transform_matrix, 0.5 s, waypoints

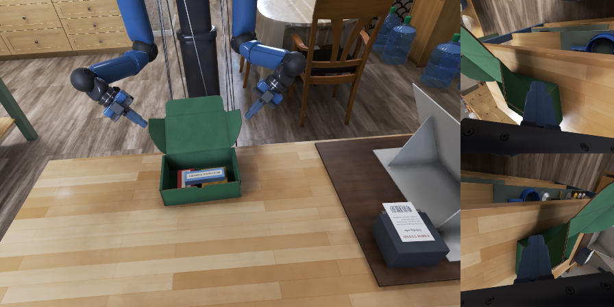R 361 -186 140, 11 67 -73, -37 71 60, 0. L 352 184 140, 15 -67 -73, 33 73 -60, 0. Base. Camera 1165 100 705, -74 1 -67, 5 100 -4
right matrix: -0.922 -0.370 0.113 0.361 -0.203 0.712 0.673 -0.186 -0.329 0.598 -0.731 0.140; gripper: 0.000
left matrix: -0.932 0.332 0.147 0.352 0.153 0.727 -0.669 0.184 -0.329 -0.601 -0.729 0.140; gripper: 0.000
base: 0.000 0.000 0.000

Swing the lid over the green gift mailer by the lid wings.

right matrix: -0.922 -0.370 0.113 0.360 -0.203 0.713 0.672 -0.186 -0.329 0.596 -0.732 0.140; gripper: 0.001
left matrix: -0.932 0.332 0.148 0.350 0.154 0.729 -0.668 0.185 -0.330 -0.599 -0.730 0.140
